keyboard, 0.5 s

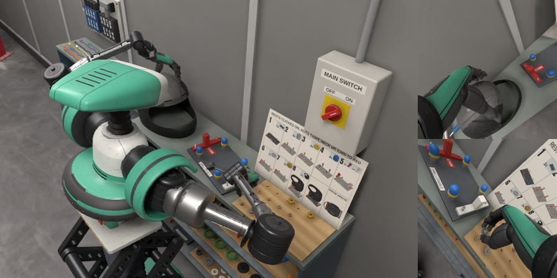R 122 1018 967, 2 100 3, 46 -4 89, 14, tips 15 30 124, 24 60 125, 6 58 125, -10 40 60, -21 39 54. L -185 783 1400, -1 100 0, -86 -1 -51, 96, tips 15 12 123, 21 -106 124, 4 -106 125, -13 -107 122, -28 -104 102. Base. Camera 1095, 0 62 78, 100 0 0

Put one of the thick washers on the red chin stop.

R> a51 r22 w98 q3 x14 middle 1 0 0 ring 0 1 -1 little 0 1 -1
